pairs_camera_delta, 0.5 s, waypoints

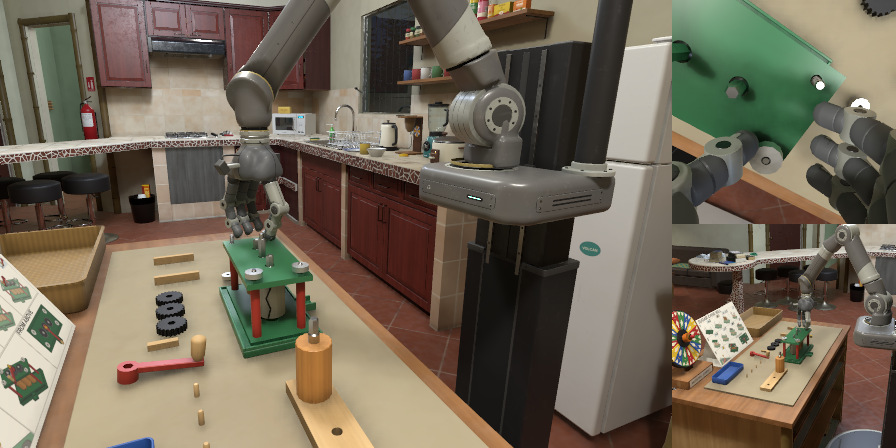R -165 6 908, -1 96 27, -80 -16 58, 44, tips 0 -34 175, 30 32 178, 0 33 179, -30 32 178. Base. Camera 412, 0 -96 -26

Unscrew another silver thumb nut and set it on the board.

position x=+21 y=+0 z=+2 rotation rx=+0.0 ry=-0.1 rz=-0.1 grip=-6 thumb thumb_x=+0 thumb_y=+4 thumb_z=+0 index index_x=+0 index_y=-2 index_z=+0 middle middle_x=+0 middle_y=-5 middle_z=-1 ring ring_x=+0 ring_y=-2 ring_z=+0 | base forward=+0 left=+0 turn_left=+0.0
